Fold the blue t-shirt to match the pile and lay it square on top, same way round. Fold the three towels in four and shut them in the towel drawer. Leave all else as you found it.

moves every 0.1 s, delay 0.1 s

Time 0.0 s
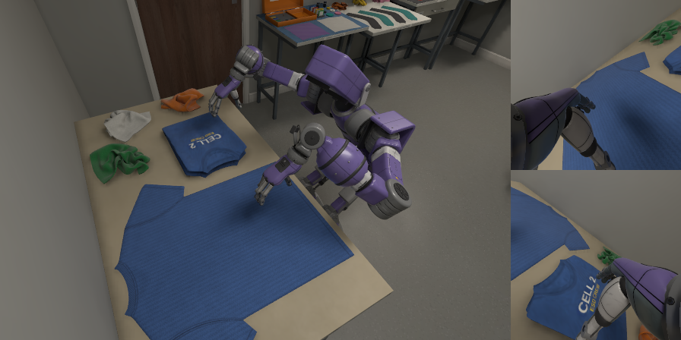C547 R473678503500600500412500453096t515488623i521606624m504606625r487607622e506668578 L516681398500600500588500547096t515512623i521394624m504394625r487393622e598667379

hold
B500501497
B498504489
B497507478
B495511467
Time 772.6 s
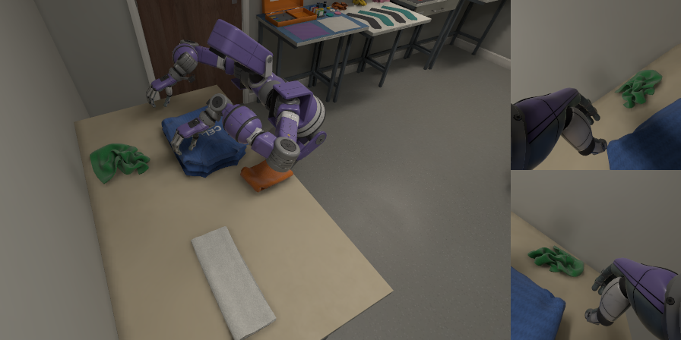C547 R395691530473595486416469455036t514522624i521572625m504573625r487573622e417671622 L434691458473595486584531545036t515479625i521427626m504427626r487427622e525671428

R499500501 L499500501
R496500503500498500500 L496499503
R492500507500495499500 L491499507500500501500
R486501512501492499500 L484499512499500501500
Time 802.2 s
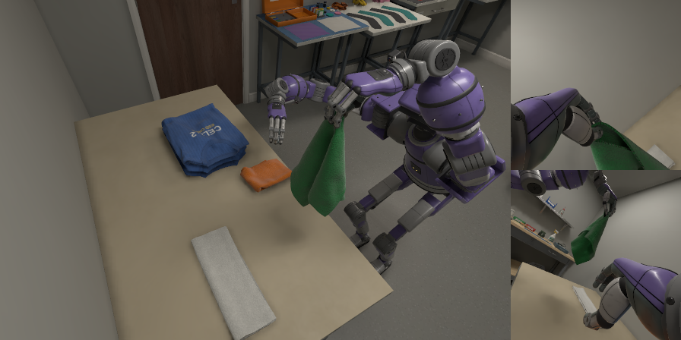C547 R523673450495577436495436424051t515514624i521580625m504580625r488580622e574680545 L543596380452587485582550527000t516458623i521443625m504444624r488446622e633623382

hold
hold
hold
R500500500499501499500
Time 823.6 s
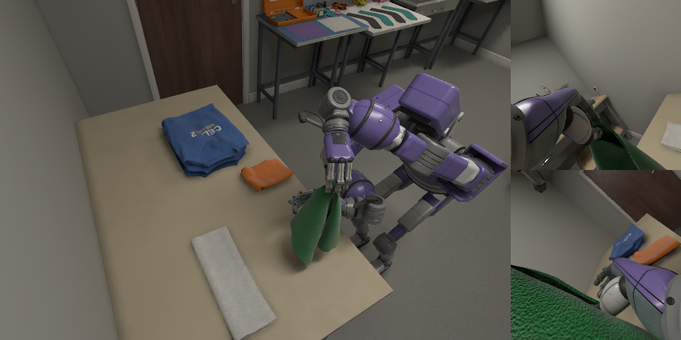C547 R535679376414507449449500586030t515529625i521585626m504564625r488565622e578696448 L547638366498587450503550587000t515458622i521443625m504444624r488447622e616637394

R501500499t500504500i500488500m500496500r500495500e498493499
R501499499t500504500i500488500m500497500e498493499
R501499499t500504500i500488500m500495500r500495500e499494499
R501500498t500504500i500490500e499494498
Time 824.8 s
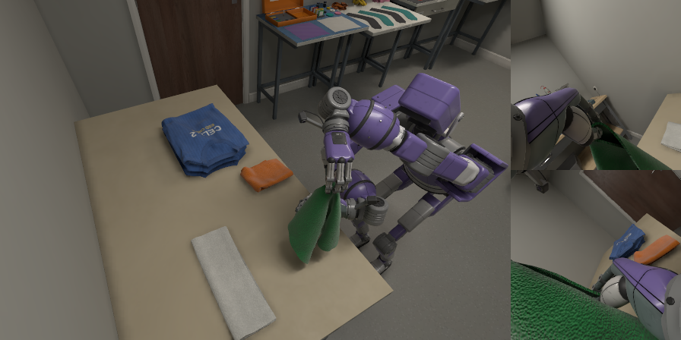C547 R536679375414507449449500586001t515537626i521555627m503552627r488548622e577692447 L547638366498587450503550587000t515458622i521443625m504444624r488447622e616637395

Rt501512497i499494498m501494497
Rt501521493i499491496m501491496
Rt502528489i498486494m501489495
Rt503529488i498485494m501488494
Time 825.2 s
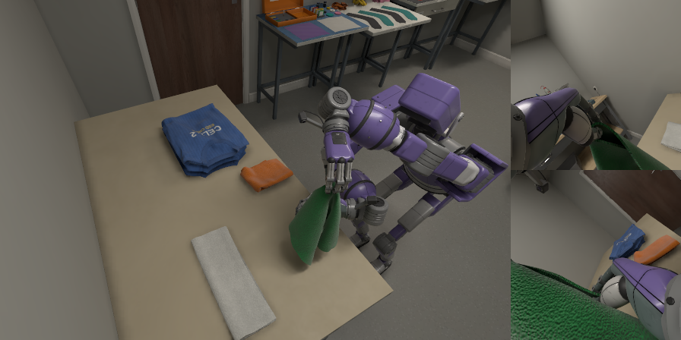C547 R536679375414507449449500586001t515537626i521553626m504553628r488547622e577692447 L547638366498587450503550587000t515458622i521443625m504444624r488447622e616637394

hold
hold
hold
hold
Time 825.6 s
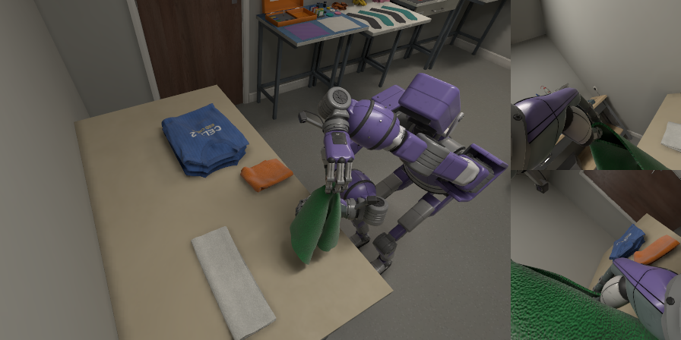C547 R536679375414507449449500586000t514537626i519553626m503553628r488547622e577692447 L547638366498587450503550587000t515458622i521443625m504444624r488447622e616637394

hold
hold
hold
hold
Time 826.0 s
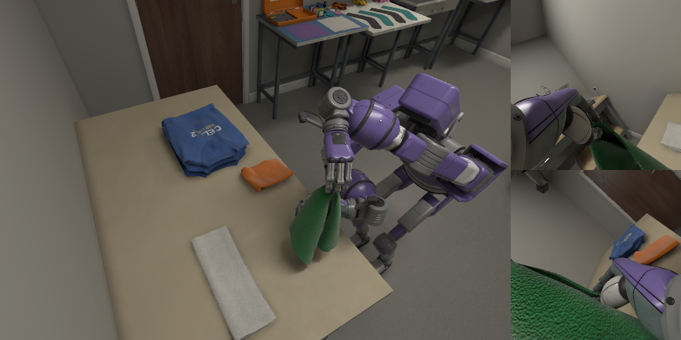C547 R536679375414507449449500586000t514537626i519553626m503553628r488547622e577692447 L547638366498587450503550587000t515458622i521443625m504444624r488447622e616637394

hold
hold
hold
hold
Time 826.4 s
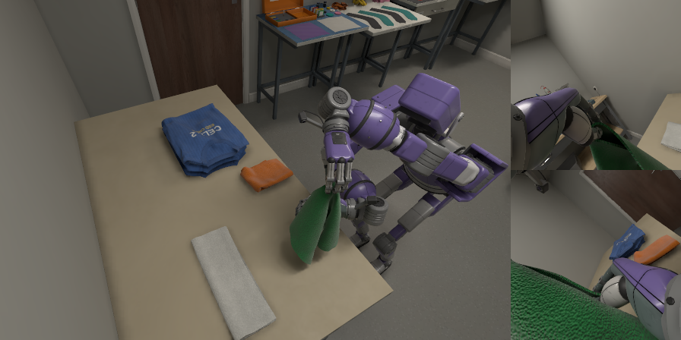C547 R536679375414507449449500586000t514537626i519553626m503553628r488547622e577692447 L547638366498587450503550587000t515458622i521443625m504444624r488447622e616637395

hold
hold
hold
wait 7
R499500501502499500500e496496503 L501500500500502500500
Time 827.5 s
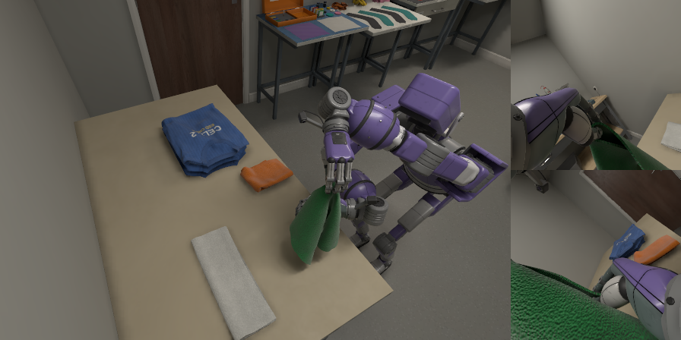C547 R536679375414507449449500586000t514537626i519553626m503553628r488547622e577692447 L547638366498587450503550587000t515458622i521443625m504444624r488447622e616637395

R499499503503498500500 L501501500500504500500
R499498504505496501500 L501500499501506500500
R498497505507494501500 L501500499501508500500
R497497507510492501500e487502518 L501500499502511499500
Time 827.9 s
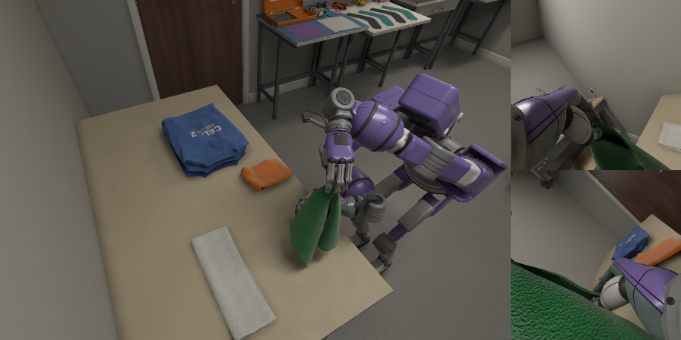C547 R536678376416509447447496584000t514537626i519553626m503553628r488547622e575691449 L547639365496587450507550586000t515458622i521443625m504444624r488447622e618636391

R497496509511492501500e488506520 L502501500502512499500
R497495509512491501500e489510521 L503501500502513499500
R497494509512491501500e489508521 L502501500502514500500
R497494509512491502500 L502501499502514500500
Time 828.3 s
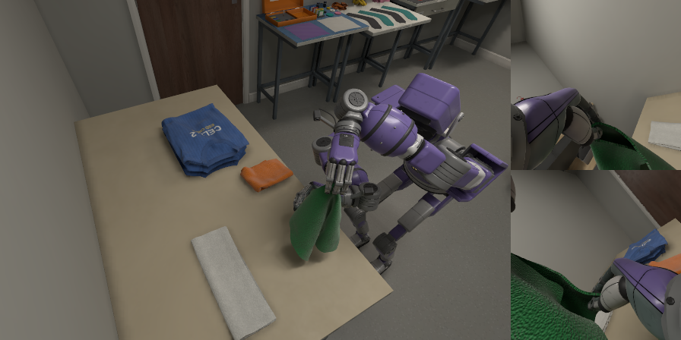C547 R535677379423518438436481574000t515537626i519553626m503552627r488547622e570693457 L548639366488588454524548585000t515458622i521443625m504445624r488447622e623636381

R497494509512491502500 L502501499502513499500
R497493509512490502500 L502500499502513499500
R497493509512490501500 L502500499502514499500
R497493509512491501500 L502501499502514500500
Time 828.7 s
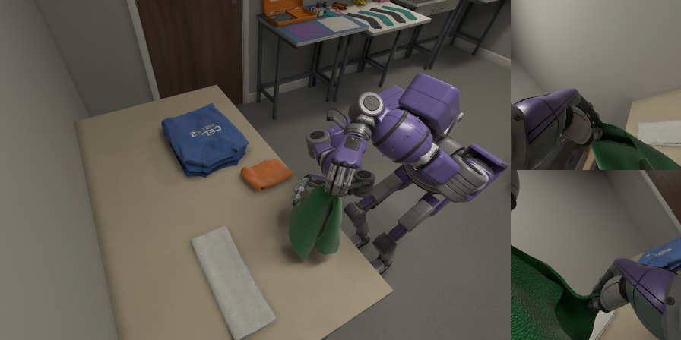C547 R534675382431527432428468561000t515537626i519553626m503552627r488547622e565692466 L548639365480589459540546580000t515458623i521443625m504445624r488447622e628637372

R497492509512491501500 L502501499502513500500
R497493509512491501500 L502501500501513499500e513503484
R497492509512490501500 L502501500501513499500
R498492509512490502500 L502500500501512499500
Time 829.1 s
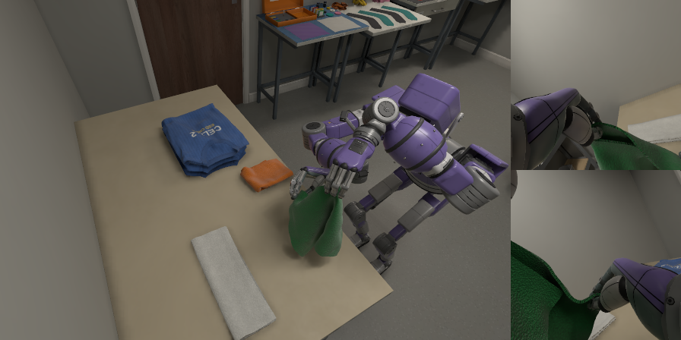C547 R533672386440538430421457545000t516537626i519553626m503551627r488547622e561689475 L548640365473590465555544571000t516458623i521443625m504445624r488447622e633638364

R497491509511491501500e493486523 L502501500501512499500
R496491510512491501500e494484523 L502501500501512499500
R497490510512491501500e495485523 L502501500502512499500
R497490510512490501500e496486523 L502500500501512499500
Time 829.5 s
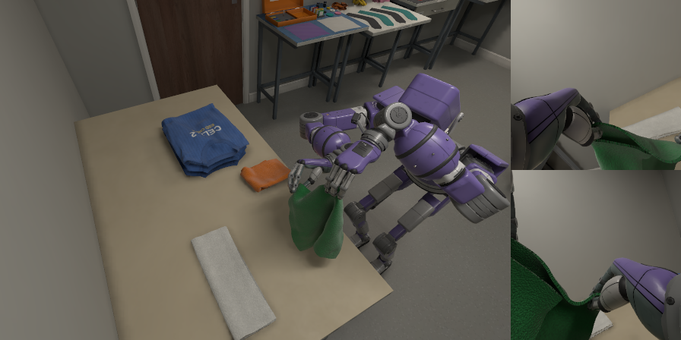C547 R532669390448549430418450526000t516537626i519553626m504551627r488547622e559684485 L549640366469591471567542561000t516458623i521443625m504445624r488447622e637641359

R498489510512490501500 L501501501501512498500
R497488510512491501500 L502501501501512498500
R498489509512491501500 L502501501501512499500
R498489509512491501500 L502500500501513499500
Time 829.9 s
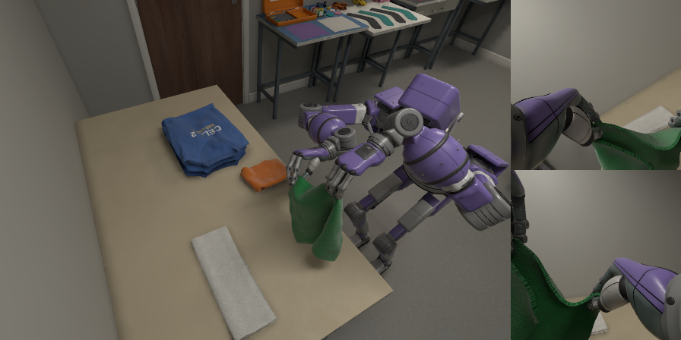C547 R531665394456560433416446506000t517537626i519553626m504550626r488547622e557678493 L550640366467592478577540549000t516458623i521443625m504445624r488447622e640643355

R498488508512491502500 L502501500501512499500
R498488508512490502500 L502501500501512499500
R499487507512490501500 L502501500501511499500
R500487506512490501500e502481510 L501500501501509499500e506502495
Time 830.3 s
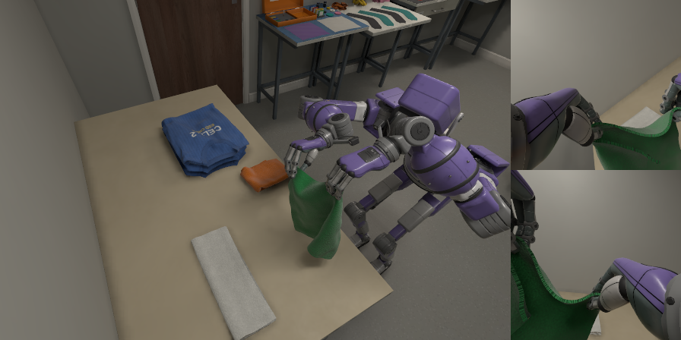C547 R531661397462569438418444488000t517537626i519553626m504550626r488547622e558672499 L550641367465592484584538537000t516458623i521443625m504446624r488447622e643646351

R499487506512491501500 L501501501501507499500
R500487506512491501500 L502501501501506499500
R500487506512491501500 L501502501501506499500
R500486505512491501500 L501501501500506499500
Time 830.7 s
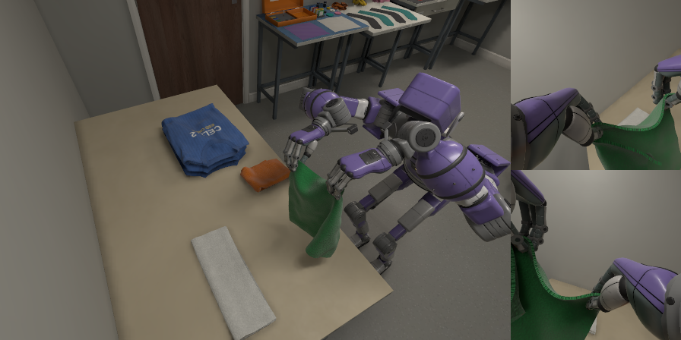C547 R531656400470579447422447466000t518537626i519553626m504549626r488547622e559665502 L551641367465593490589537527000t516458623i521443625m504446624r488447622e645647350

R500486505512491501500 L501501501500505499500
R501485504512491501500 L502500501500505499500
R502485504511491501500 L502501501500506499500
R502484504512491501500 L502501501500506499500
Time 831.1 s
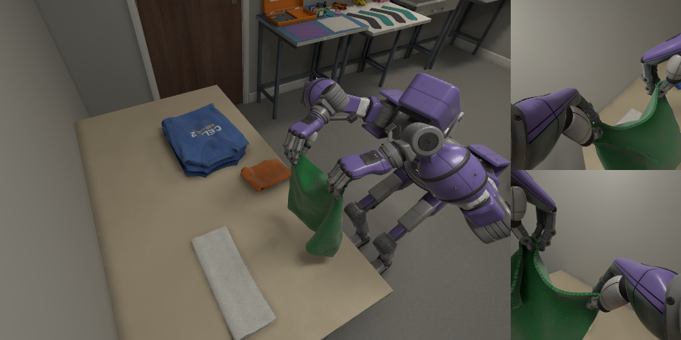C547 R531650403474587458429454448000t518537626i519553626m504549626r488547622e560659502 L552642368465594492591535520000t516458623i521443625m504446624r488447622e646648349

R501484505512491502500 L501501501500505499500
R502486503510492502500 L501500501500505500500
R502489503508493501500 L501501501501504500500
R501491502507495500500 L501501500501503500500
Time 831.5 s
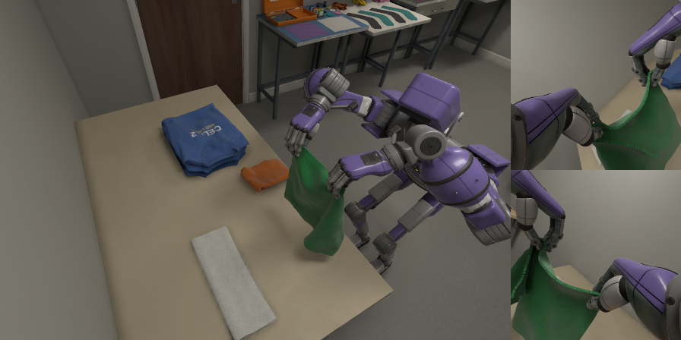C547 R532645404477592468436460434000t518537626i519553626m504549626r488547622e561653499 L552642369466594495593535514000t516458623i521443625m504446624r488447622e646649348

R501494501505496500500 L500500500500502499500
R500497500
R500499500 L500500501
hold
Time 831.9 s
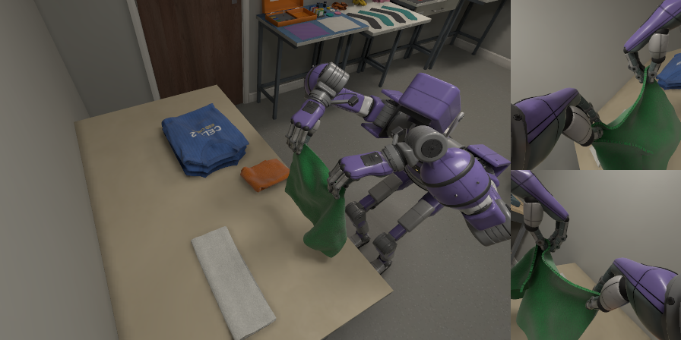C547 R532642405478594473440465428000t519537626i519553626m504549626r488547622e562650496 L552642369466594496593534511000t516458623i521443625m504446624r488447622e646650348

hold
hold
hold
hold
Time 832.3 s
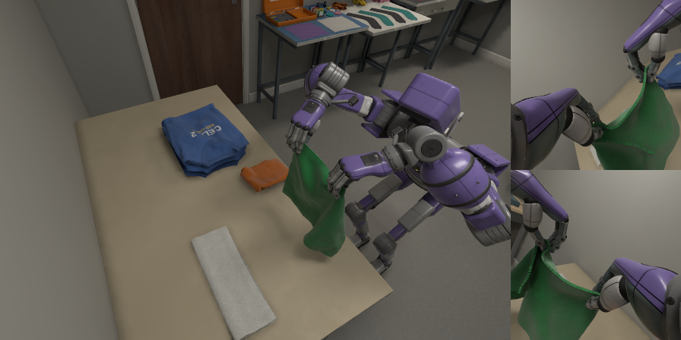C547 R533642405478594473440465428000t519537626i519553626m504549626r488547622e562650496 L552642369466594496593534511000t516458623i521443625m504446624r488447622e646650348

hold
hold
hold
hold
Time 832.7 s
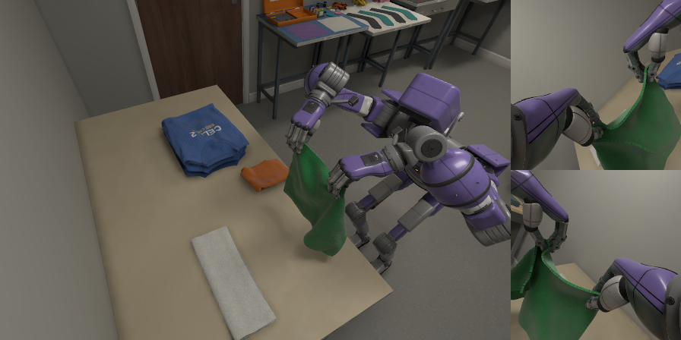C547 R533642405478594473440465428000t519537626i519553626m504549626r488547622e562650496 L552642369466594496593534511000t516458623i521443625m504446624r488447622e646650348

hold
hold
hold
hold
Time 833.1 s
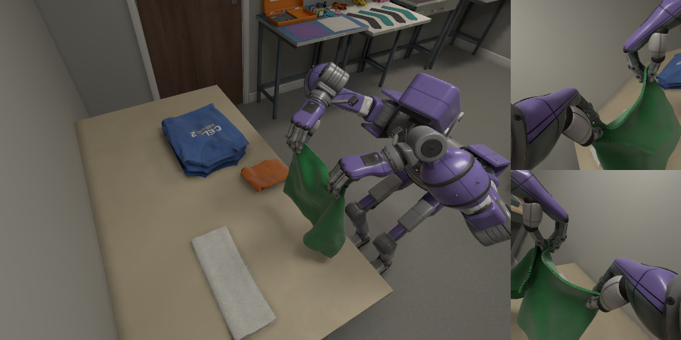C547 R532642405478594473440465428000t519537626i519553626m504548626r488547622e562650496 L552642369466594496593534511000t516458623i521443625m504446624r488447622e646650348

hold
hold
hold
hold
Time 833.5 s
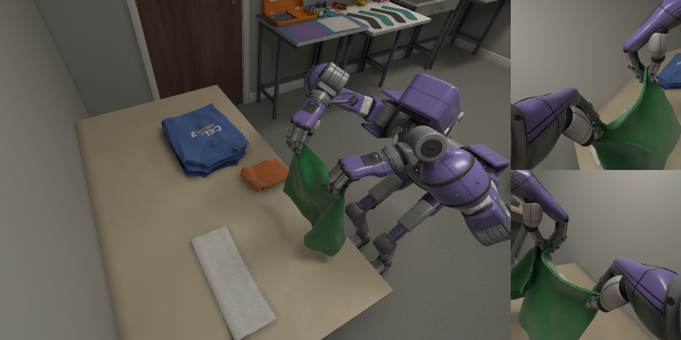C547 R532642405478594473440465428000t519537626i519553626m504548626r488547622e562650496 L552642369466594496593534511000t516458623i521443625m504446624r488447622e646650348

hold
hold
hold
hold
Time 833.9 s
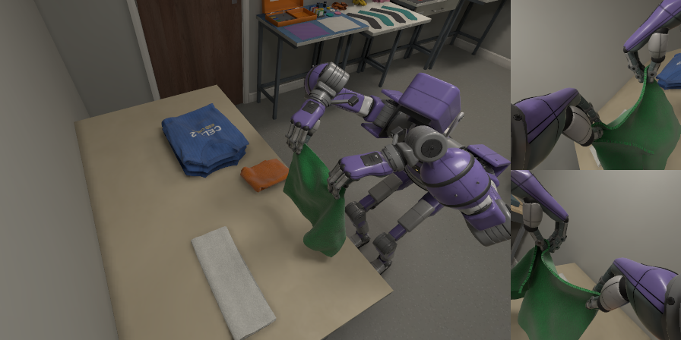C547 R532642405478594473440465428000t519537626i519553626m504548626r488547622e562650496 L552642369466594496593534511000t516458623i521443625m504446624r488447622e646650348

hold
hold
hold
hold
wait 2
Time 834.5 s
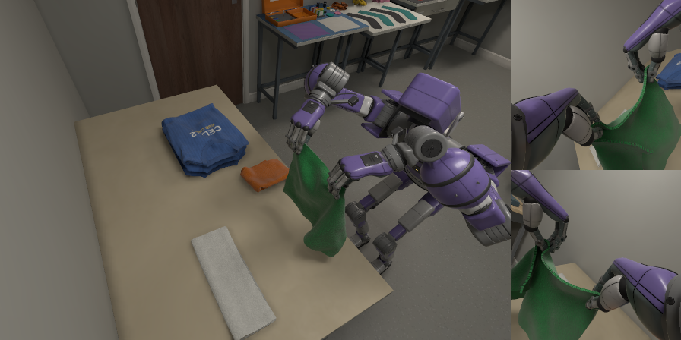C547 R532642405478594473440465428000t519537626i519553626m504548626r488547622e562650496 L552642369466594496593534511000t516458623i521443625m504446624r488447622e646650348

R500499500 L500499500
R501495501 L501495501
R501489501e500498493 L501488501e493500502
R502481501500500501500e500495489 L502481501500500501500e490497504
R501476500e501491487 L501476500e490492506
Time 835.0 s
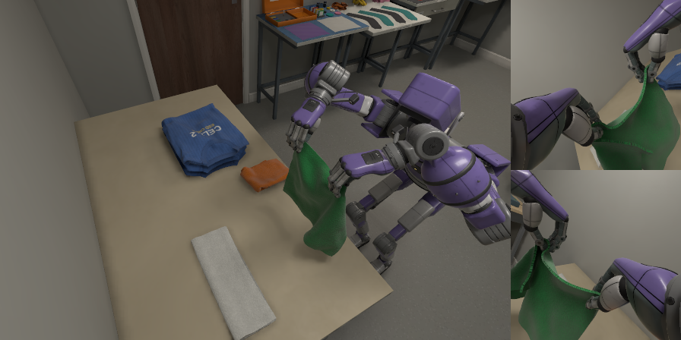C547 R533640405478594473440465428000t519537626i519553626m504548626r488547622e562649495 L553640369466594496593534511000t516458623i521443625m504446624r488447622e645650349

R500474500e503486487 L501474500e490487508
R500476500e503484490 L500475500e493485507
R500477500e504483492 L500477500e495483506
R500477500e504483493 L499477500e496483506
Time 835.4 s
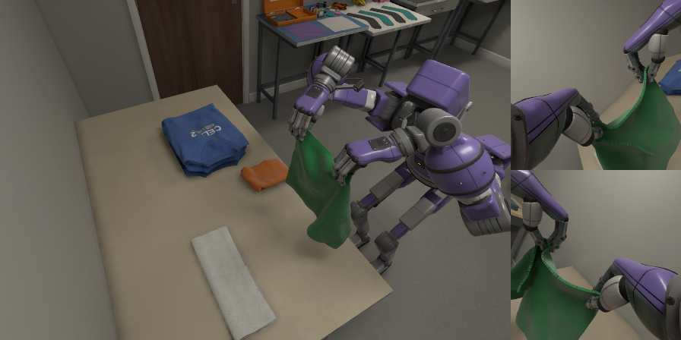C547 R533631405477594473440465428000t519537626i519553626m504548626r488547622e563644491 L553630369465594496593535511000t516458623i521443625m504446624r488447622e641645351

R500480500e503484494 L500480500499500500500e496485506
R500483500e503486495 L500483500e497486504
R500483500e503486495 L499483500e497486504
R500481499e503485494 L500481500e496485505
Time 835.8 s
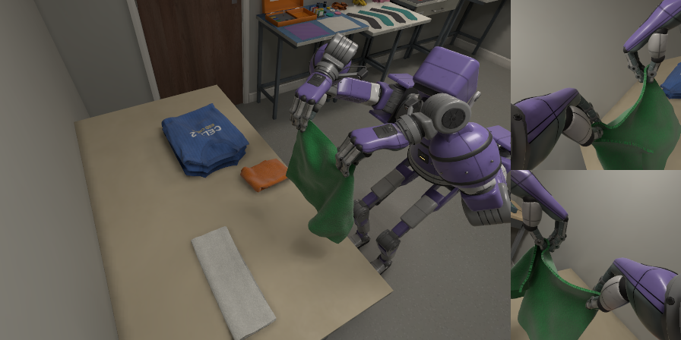C547 R533621406478594473440465428000t519537626i519553626m504548626r488547622e565638488 L553621369466594496593535510000t516458623i521443625m504446624r488447622e640638354

R499480500e503484494 L500480500e496485506
R499481500e503485494 L500481500e496485505
R500480500e503484493 L499480500e496484506
R500482499e503485493 L499481499e495485506
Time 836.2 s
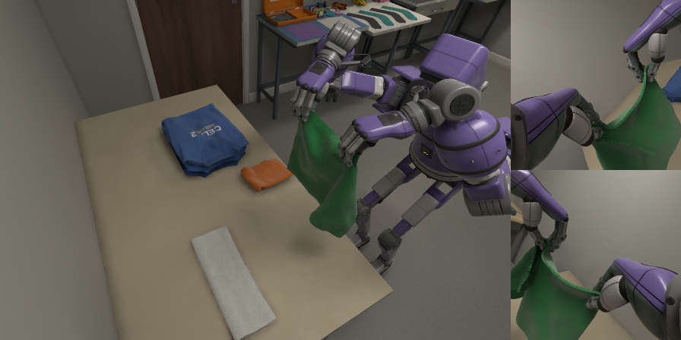C547 R533613405477594473440465428000t519537626i519553626m504548626r488547622e566632486 L553613369465594496593535510000t516458623i521443625m504446624r488447622e638632356

R499485500e503488493 L499485499e494489505
R499492499e501495493 L499492500500500499500e495496505
R499498499e501500494 L499498500e495500503
R499501500501500500500 L499501500
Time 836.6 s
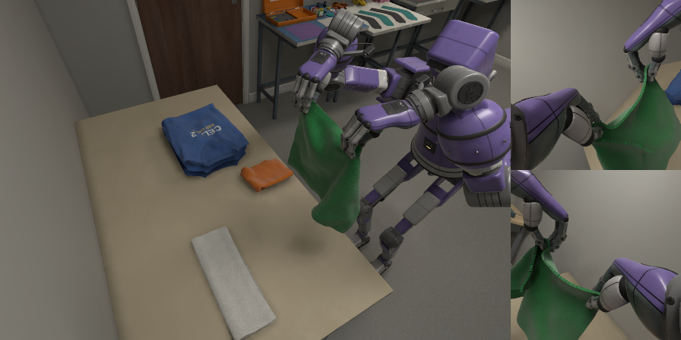C547 R533607405478594473440465428000t519537626i519553626m504548626r488547622e567627483 L552607369466594496593535510000t516458623i521443625m504446624r488447622e636628358

hold
R501498500500500500500
hold
hold
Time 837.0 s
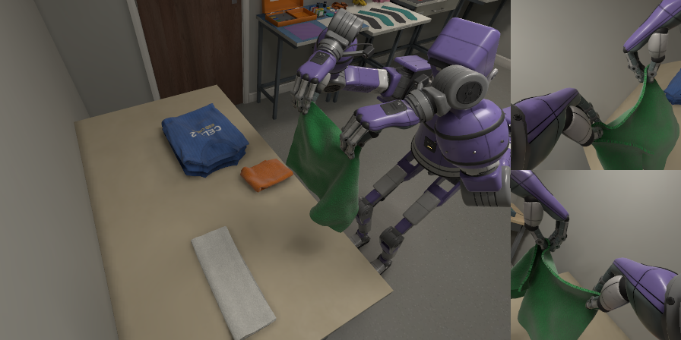C547 R532607405478594474440465428000t519537626i519553626m504548626r488547622e567628483 L552607369466594496593534510000t516458623i521443625m504446624r488447622e635628359

hold
hold
hold
hold
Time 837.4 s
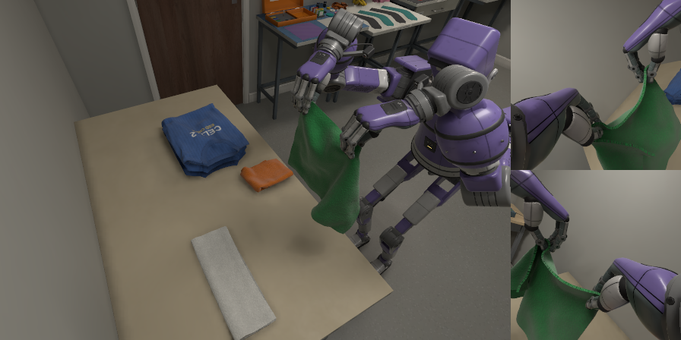C547 R532607405478594473440465428000t519537626i519553626m504548626r488547622e567628482 L552607369466594496593534510000t516458623i521443625m504446624r488447622e635628359

hold
hold
hold
hold
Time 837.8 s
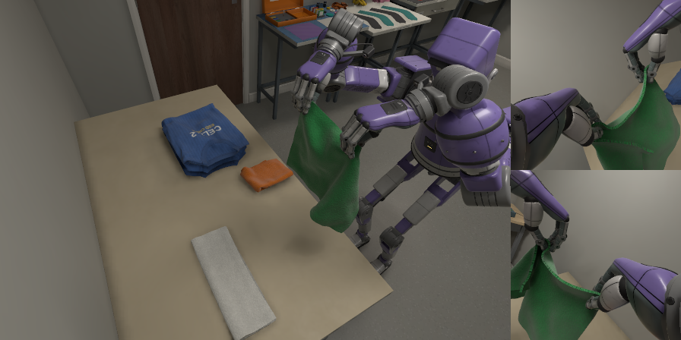C547 R532607405478594473440465428000t519537626i519553626m504548626r488547622e567628482 L552607369466594496593534510000t516458623i521443625m504446624r488447622e636628359

R500500500500501499500 L500503502501501501500
R500501500501503499500 L499508504501502501500
R499502500501504499500 L498513506500504501500
R499502500501505499500 L497517508500506501500
R499503500501506499500 L496522510500507502500
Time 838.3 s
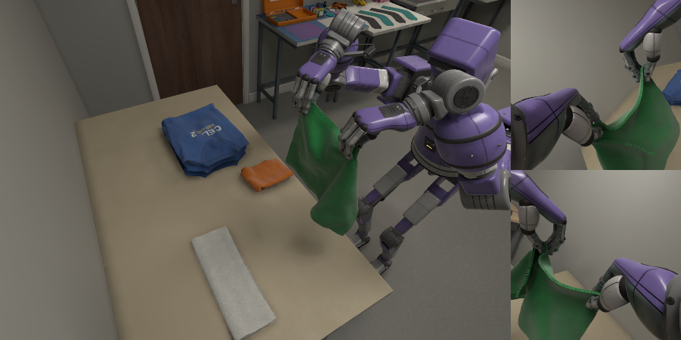C547 R532608405478594475438467429000t519537626i519553626m504548626r488547622e567627482 L552610370465594497593535508000t516458623i521443625m504446624r488447622e636631358

R499504499501508498500 L495526512500508502500i499511496
R499504499502509498500 L495528513501509502500
R499504499502509498500 L495528514501510502500
R499504500502508498500 L495528513500509503500
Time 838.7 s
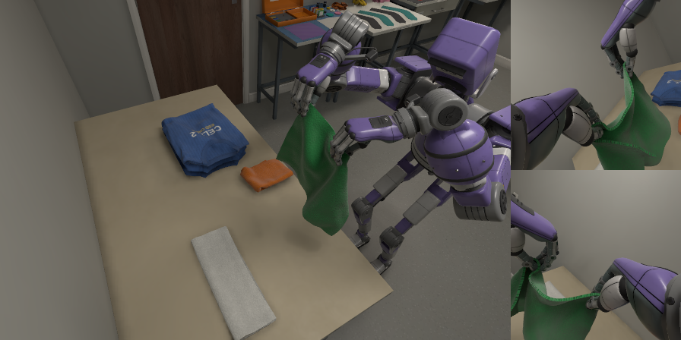C547 R532609405478595479430469436000t519537626i519553626m504548626r488547622e568627481 L550620375462593501593538498000t516458623i521443625m504446624r488447622e636641356

R499504499502508498500 L495527513500509503500
R499504500502507499500 L496524511501508502500
R500503499501506499500 L497519509501506501500
R499502500501505499500 L498515507500505501500
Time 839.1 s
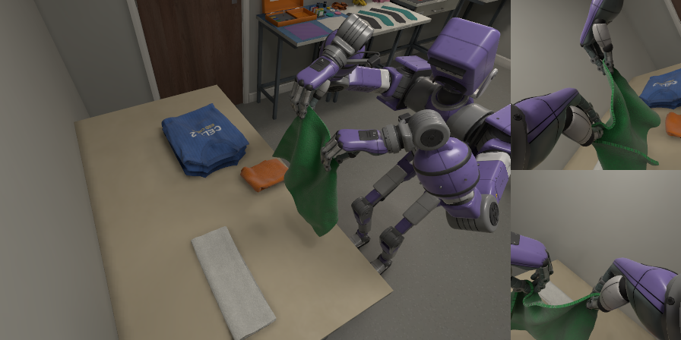C547 R531611405478596484422473443000t518537626i519553626m504548626r488547622e568625478 L548631380459591507590541486000t516458623i521443625m504446624r488447622e637651355

R500501500501503499500 L498511506500504501500
R500501500 L499505503
hold
hold
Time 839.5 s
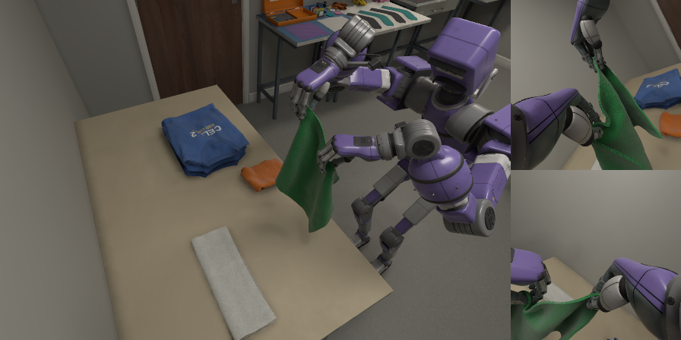C547 R531612405479597486419474447000t518537626i519553626m504548626r488547622e569625477 L547636383459591509589542482000t516458623i521443625m504446624r488447622e638655356

hold
hold
hold
hold
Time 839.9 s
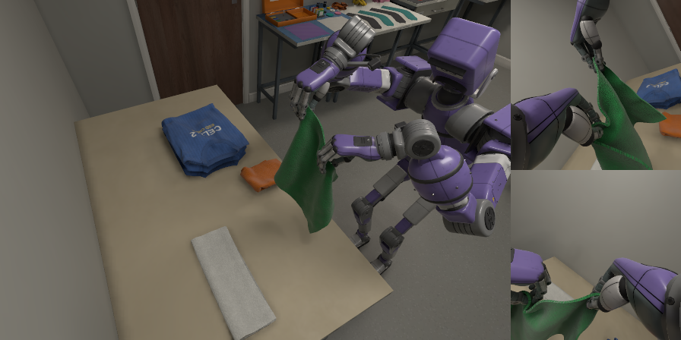C547 R531612405479597486419474447000t518537626i519553626m504548626r488547622e569625477 L547636383459591509589542482000t516458623i521443625m504446624r488447622e638655356

L500500500
Lt500490496i499507497m500500499r500498500
Lt499501500i500500499m500495501r500493500
Lt499510502i500496501m500493502r500492499
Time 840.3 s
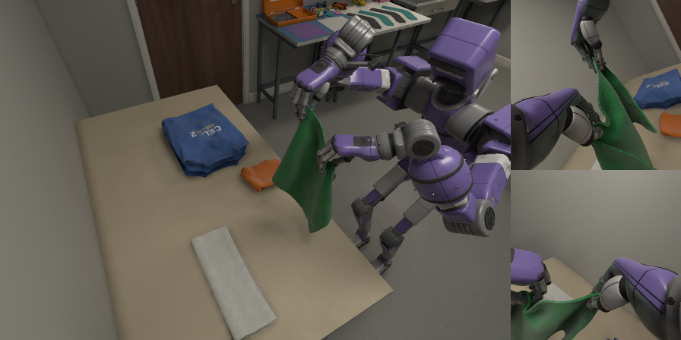C547 R531612405479597486419474447000t518537626i519553626m504548626r488547622e569625477 L547635383459591509589542482000t516458623i521443625m504446624r488447622e638655356

Lt499511502i500496501m500493502r500493500
Lt499509502i500496501r500496500
Lt500503500i500498500m500499500
hold
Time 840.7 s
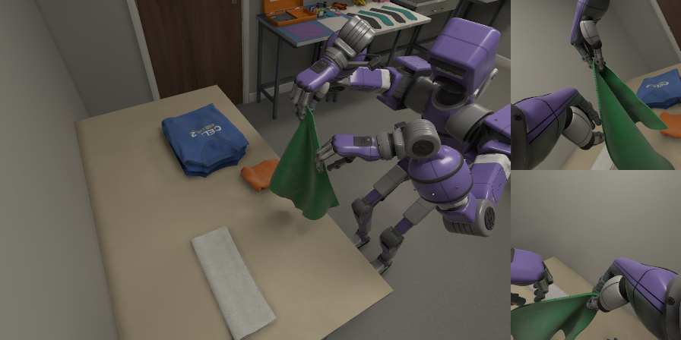C547 R531612405479597486419474447000t518537626i519553626m504548626r488547622e569625477 L547636383459591509589542482013t515467624i521439626m504438626r488439622e638655356

Lt500501500i500499500m500499500r500498500
Lt500507500i500493500m500493500r500493500
Lt500508500i500493500m500492500r500492500
hold
